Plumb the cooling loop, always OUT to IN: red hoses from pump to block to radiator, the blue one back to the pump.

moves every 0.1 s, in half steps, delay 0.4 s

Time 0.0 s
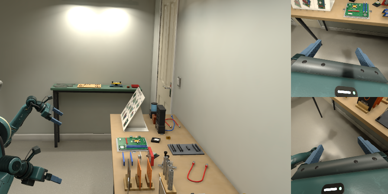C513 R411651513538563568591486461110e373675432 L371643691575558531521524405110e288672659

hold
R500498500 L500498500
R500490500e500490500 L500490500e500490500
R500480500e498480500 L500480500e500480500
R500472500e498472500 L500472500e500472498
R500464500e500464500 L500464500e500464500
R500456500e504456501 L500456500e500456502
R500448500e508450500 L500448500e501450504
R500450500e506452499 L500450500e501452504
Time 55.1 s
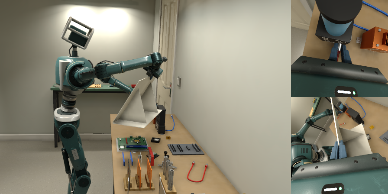C513 R512567685489560579583550474003e447553634 L517674849557582506515496401013e418599855

L520494504507502495500
L520494504478500490500
L520494502463500489500
L522494504468498488500
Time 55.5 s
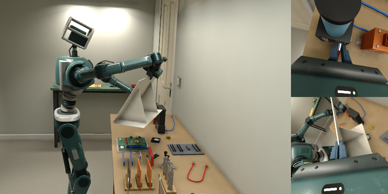C513 R512567685489560579583550474003e447553634 L517674849556581514517505402013e421597854

L522494504496498491500
L522494504521498496500
L522494504521500496500
hold
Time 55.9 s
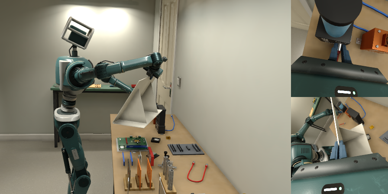C513 R512567685489560579583550474003e447553634 L518674849557582505516496401013e419598855

hold
hold
L522494504517500495500
L524494504527500497500
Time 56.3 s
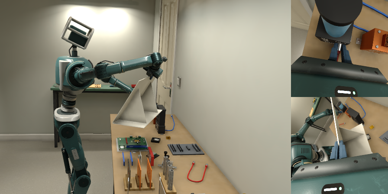C513 R512567685489560579583550474003e447553634 L518674849557582509516500401013e420597854

L524496504507500495500
L524496502479500490500
L524496502464500487500
L524494502466500487500
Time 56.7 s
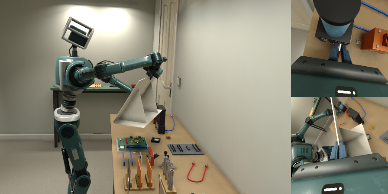C513 R512567685489560579583550474003e447553634 L518674849556582513516505401013e421597854

L524496504494498491500
L524496504523498496500
L526496505537500499500
L526496505535500496500
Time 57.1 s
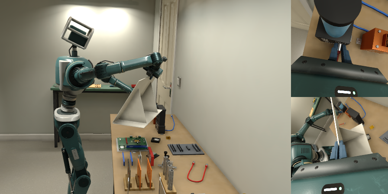C513 R512567685489560579583550474003e447553634 L518674849557582506516496401013e420598854

L526496505507500493500
L526496503478502490500
L526496503464500487500
L526496503468498488500
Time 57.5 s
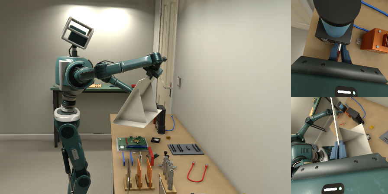C513 R512567685489560579583550474003e447553634 L518674849555582513516505401013e421597853

L526496505496498491500e507496493
L526496505521498496500
L526494505521498496500
hold
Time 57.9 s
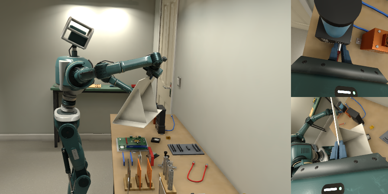C513 R512567685489560579583550474003e447553634 L518674849557582506516496401013e420598854

hold
hold
L512496502501500496500
L498498500500500500513
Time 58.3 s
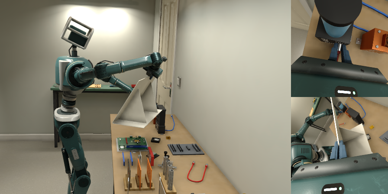C513 R512567685489560579583550474003e447553634 L518674850557582509516500401013e421596854

L496498499
hold
hold
L496496499500500500504
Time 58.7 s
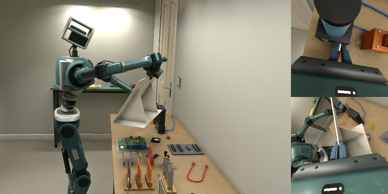C513 R513567685488560579583550474003e447553634 L518674849556582510516501401013e421596854

L481464494
L464434485500502500510
L459446472500514500500
L461476456500528500500
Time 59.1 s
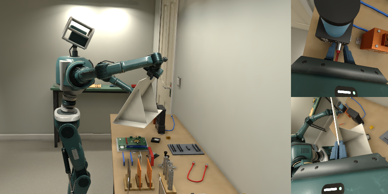C513 R513567685488560579583550474003e447553634 L517673849556582510516500401030e420596855

L465498447500534500500
L464506440500536500500
L463510438498536500500e490492510
L463508438498534500500
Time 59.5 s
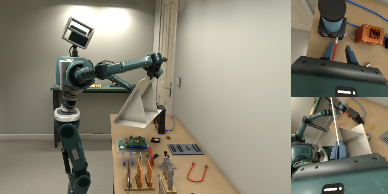C513 R513567685488560579583550474003e447553634 L510663845557582506509501400040e415590862

L465506438500534500500
L463508438500536502500
L462508440498536500500
L464506444498532500500
